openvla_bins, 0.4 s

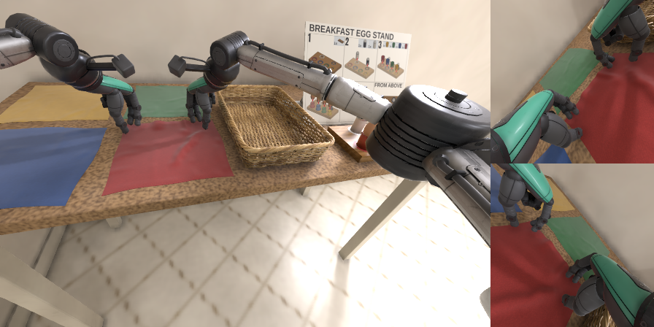R -125 -119 549, -11 76 64, -62 -56 55, 31, tips 14 22 124, 26 69 127, 5 67 126, -10 41 61, -22 40 53. L -294 -100 498, -11 75 65, -9 65 -76, 25, tips 16 -27 125, 26 -68 127, 6 -68 127, -10 -41 64, -22 -39 57. Base. Head -18 20. Camera 1105, 11 -75 -65

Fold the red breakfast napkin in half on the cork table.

128 128 128 128 128 128 144 129 128 128 127 130 128 129 133 127 128 128 129 128 128 130 129 128 128 128 128 128 145 128 130 128 126 124 127 128 125 128 128 128 129 129 128 129 128 128 128 128 128
